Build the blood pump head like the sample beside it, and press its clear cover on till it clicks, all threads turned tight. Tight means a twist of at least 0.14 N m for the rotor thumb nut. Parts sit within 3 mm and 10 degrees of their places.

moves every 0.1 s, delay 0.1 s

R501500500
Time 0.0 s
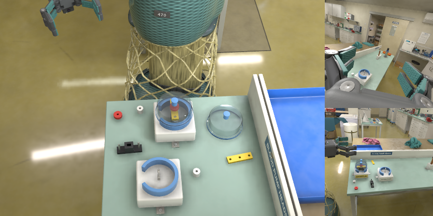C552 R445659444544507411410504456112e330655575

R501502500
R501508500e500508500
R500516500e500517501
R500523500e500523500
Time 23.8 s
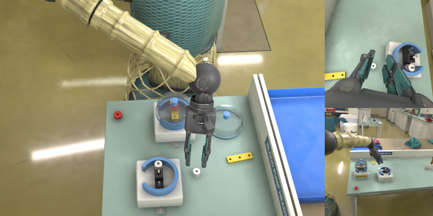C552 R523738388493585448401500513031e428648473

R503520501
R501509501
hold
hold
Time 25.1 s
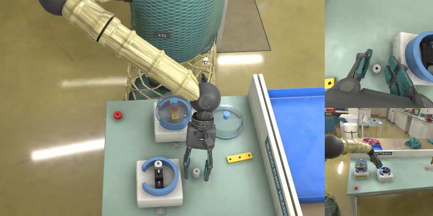C552 R524754387493585447401500514045e432655468

hold
hold
R500500501500501500460
R500500501500501500460
R500500500500500500460
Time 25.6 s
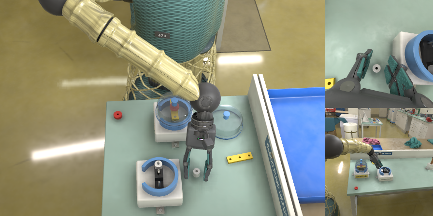C552 R524754387492585447401500515038e432655468

R500499500500500500472
hold
R501498500
R501490500
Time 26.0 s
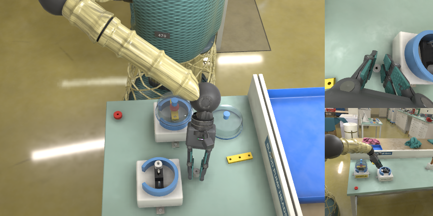C552 R524753387492585447401500515020e432655468

R500481500
R497470499500499500500
R494464496
R486460491500497500500
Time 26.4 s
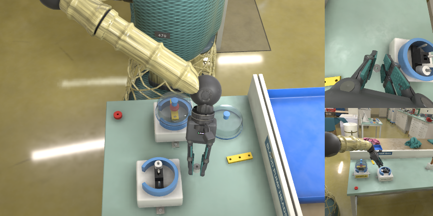C552 R523744386493585447401500514020e430651470

R478458486500495500500
R468460480500494500500
R463466476500493500500
R462475474500493500500
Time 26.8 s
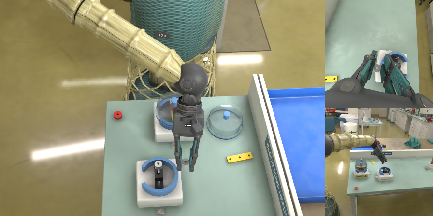C552 R512727380497585447400500507020e420648475

R464485477500493500500
R471500481499494500500
R479512486499496500500
R489517492
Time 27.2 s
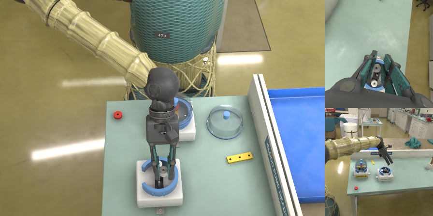C552 R498723371502585447400501497020e408652477

R497516497
R500509500
R501503501
hold
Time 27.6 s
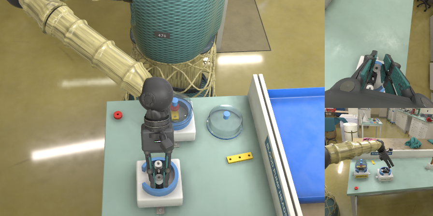C552 R496728369502584447400500496020e405655476

hold
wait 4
R501502500501499501500
R501504501
R501505500
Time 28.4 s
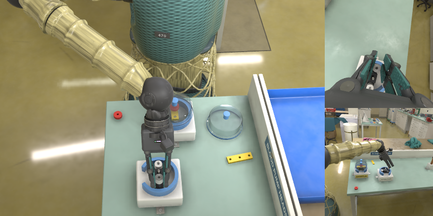C552 R496729369502585447400500496020e406655476

R500504500
R500505500
R500505500
R500505500
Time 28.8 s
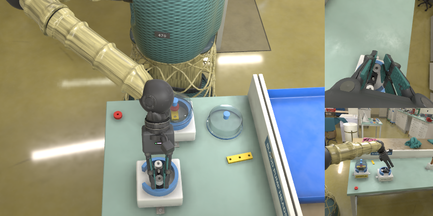C552 R496731369502585447400500496020e406656475

R500505501
R500505501
R500505500
R501505500
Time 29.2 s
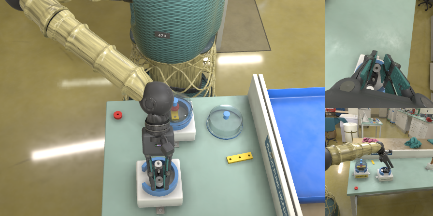C552 R496733369502585447400500496020e406656475

R501505500
R500505500
R500505500
R500505500
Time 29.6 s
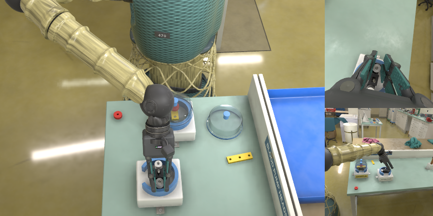C552 R496735369502585447400499496020e406657474

R500504500
hold
hold
hold
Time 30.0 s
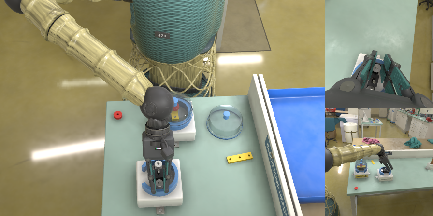C552 R496737369502585447400500496020e406658474

hold
R501499501500500500511
hold
R500500500
hold
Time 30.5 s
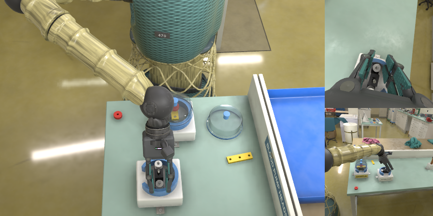C552 R496737369502585447400500496031e406658474

R500498500
R501489500
R501479500
R501472501500499500500
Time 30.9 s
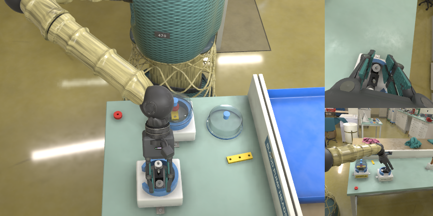C552 R496735369502585447400500495032e406657475

R504470503500497500500
R511477506501492500500
R518487509501486500500
R526496513501479500500
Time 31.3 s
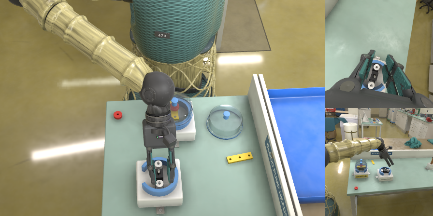C552 R499723371505585448401500490032e405654477

R533499517501474500500
R537503520501472500500
R539506521501470500500
R540510521501469500500
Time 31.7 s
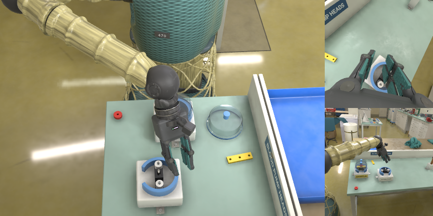C552 R512723377522586454411500455032e403659474

R540513521500469500500
R539516522500469500500
R539519522501469500500
R539522522501469499500
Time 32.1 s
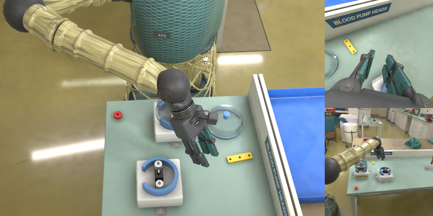C552 R529728386540586469440499420032e405671467

R540525521500469499500
R539527521500469499500
R538529522500470498500
R534528519500473498500
